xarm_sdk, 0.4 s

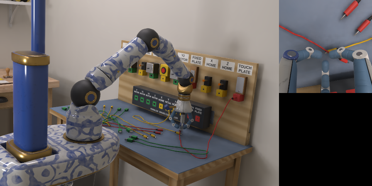R 594 -35 35, 0 1 -100, 71 70 0, 18, tips 0 -17 133, 15 8 133, -15 8 133. Base. Camera -678 -1105 582, 66 72 -23, 75 -66 7
arm.set_servo_cartesian([594.4, -35.0, 35.4, 179.7, -0.1, 134.4])
arm.set_gripper_position(106)
arm.move_thumb(0.0, -16.9, 132.9)
arm.move_index(14.8, 8.3, 132.9)
arm.move_middle(-14.5, 8.2, 132.8)
base.move(0.0, 0.0, 0.0)

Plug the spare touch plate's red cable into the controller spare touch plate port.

arm.set_servo_cartesian([582.5, -42.3, 3.5, 179.8, -0.2, 130.9])
arm.set_gripper_position(109)
arm.move_thumb(0.0, -15.9, 132.2)
arm.move_index(15.2, 7.7, 132.3)
arm.move_middle(-14.7, 8.2, 133.0)
base.move(0.1, -0.1, 0.0)
